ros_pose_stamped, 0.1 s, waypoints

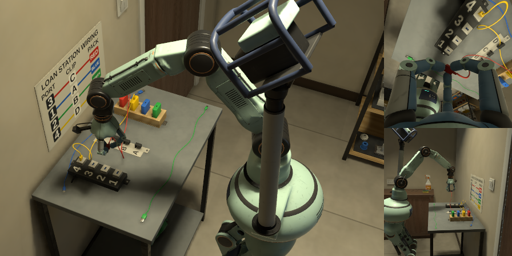R 490 148 182, -1 -3 -100, 14 -99 3, 14, tips 0 -15 131, 13 6 133, -15 7 132. Base. Camera -129 1140 1435, 22 -67 -70, -93 -36 5
pose: {position: {x: 0.4901, y: 0.1479, z: 0.1817}, orientation: {x: 0.997, y: 0.071, z: -0.006, w: 0.016}}
gripper: {position: 0.0144}
thumb: {thumb_x: 0.0000, thumb_y: -0.0150, thumb_z: 0.1312}
index: {index_x: 0.0129, index_y: 0.0061, index_z: 0.1326}
middle: {middle_x: -0.0146, middle_y: 0.0071, middle_z: 0.1325}
base: {forward: 0.0000, left: 0.0000, turn_left: 0.000}

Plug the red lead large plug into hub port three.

pose: {position: {x: 0.5119, y: 0.1294, z: 0.1655}, orientation: {x: 0.998, y: 0.050, z: -0.006, w: 0.029}}
gripper: {position: 0.0006}
thumb: {thumb_x: 0.0000, thumb_y: -0.0152, thumb_z: 0.1308}
index: {index_x: 0.0089, index_y: 0.0052, index_z: 0.1309}
middle: {middle_x: -0.0106, middle_y: 0.0064, middle_z: 0.1308}
base: {forward: 0.0001, left: 0.0002, turn_left: 0.000}
